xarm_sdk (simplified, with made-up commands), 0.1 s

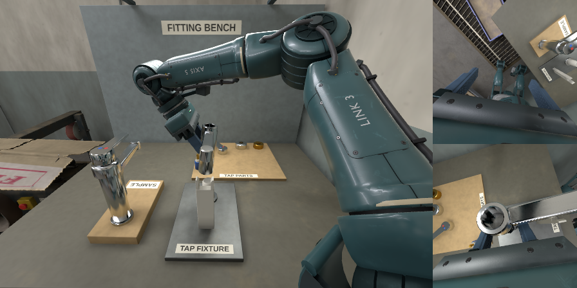R 443 -272 161, -32 -44 -84, -80 60 -1, 48. L 392 143 336, 0 0 -100, 0 -100 0, 110. Base. Head -36 26. Camera 104 -54 370, 73 -53 -43, -59 -81 0
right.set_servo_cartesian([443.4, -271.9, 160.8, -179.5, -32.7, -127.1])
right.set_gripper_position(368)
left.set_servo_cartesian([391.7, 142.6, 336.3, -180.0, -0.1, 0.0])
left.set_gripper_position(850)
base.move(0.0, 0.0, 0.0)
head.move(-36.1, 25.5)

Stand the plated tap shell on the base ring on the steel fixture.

right.set_servo_cartesian([430.3, -263.9, 160.2, -180.0, -37.8, -126.9])
right.set_gripper_position(294)
left.set_servo_cartesian([391.3, 142.7, 336.4, -180.0, -0.1, 0.0])
base.move(0.0, -0.2, 0.0)
